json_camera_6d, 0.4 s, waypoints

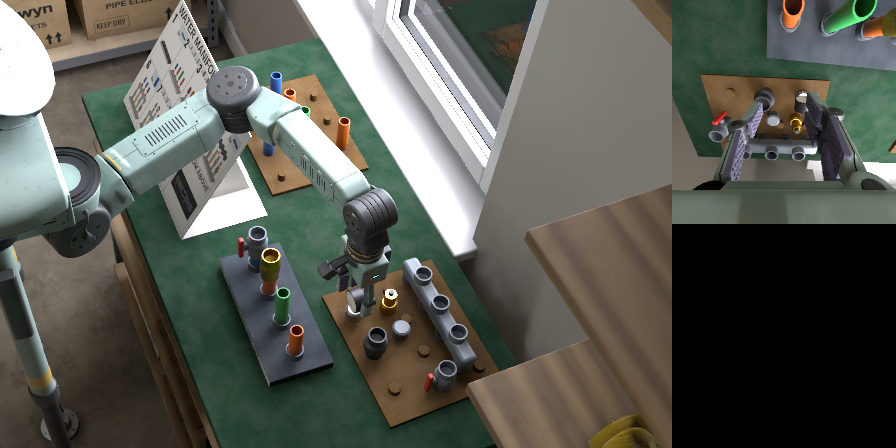R 39 130 1824, -7 59 80, -46 -73 50, 55. Base. Camera 2431, 8 -61 -79
{"arm": {"position": [0.039, 0.130, 1.824], "rotation": [-0.887, 0.331, -0.321, -0.456, -0.735, 0.502], "gripper": 0.055}, "base": [0.000, 0.000, 0.000]}

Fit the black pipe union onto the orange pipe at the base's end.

{"arm": {"position": [0.084, 0.172, 1.841], "rotation": [-0.922, 0.257, -0.290, -0.379, -0.756, 0.535], "gripper": 0.055}, "base": [0.000, 0.000, 0.000]}
